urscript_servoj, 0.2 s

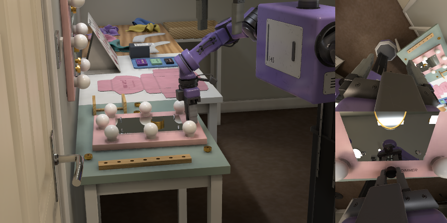R joints 141 105 14 138 -82 -103 78, 293 -322 43, -8 0 -100, -6 -100 0, 29. L joints 154 40 59 98 94 123 -146, 420 180 454, 0 0 -100, 46 -89 0, 94. Torso joints 765. Base. Camera 968 1363 662, -31 -90 -31, -94 33 -2
servoj([2.4555, 1.8252, 0.2524, 2.4116, -1.4253, -1.7948, 1.3676]) # right
rq_move(177) # right
servoj([2.6876, 0.6968, 1.0228, 1.7174, 1.6455, 2.1455, -2.5537]) # left
rq_move(0) # left
set_torso([0.765])
set_base([0.000, 0.000, 0.0000])

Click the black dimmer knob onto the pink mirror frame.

servoj([2.4495, 1.8295, 0.2597, 2.4145, -1.4246, -1.7996, 1.3686]) # right
rq_move(141) # right
servoj([2.6868, 0.6979, 1.0230, 1.7192, 1.6455, 2.1439, -2.5522]) # left
set_base([0.000, 0.000, -0.0004])
